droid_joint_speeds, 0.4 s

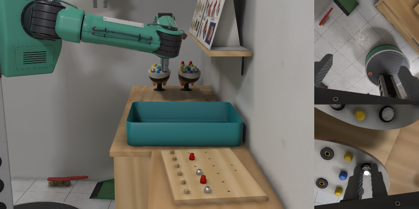R joints 77 28 -74 90 -101 100 65, 629 -114 161, 0 0 -100, -9 -100 0, 14. L joints 143 53 -125 93 120 -98 33, 552 373 437, 0 0 -100, 0 -100 0, 110. Torso joints 606. Base. Camera -349 -1546 431, 53 81 -24, 84 -55 0

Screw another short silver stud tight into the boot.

[0.00, 0.00, 0.00, 0.00, 0.01, 0.02, 0.08, 1.00, 0.00, 0.00, 0.00, 0.00, 0.00, 0.00, 0.00, 0.00, 0.000, 0.000, 0.000, 0.000]
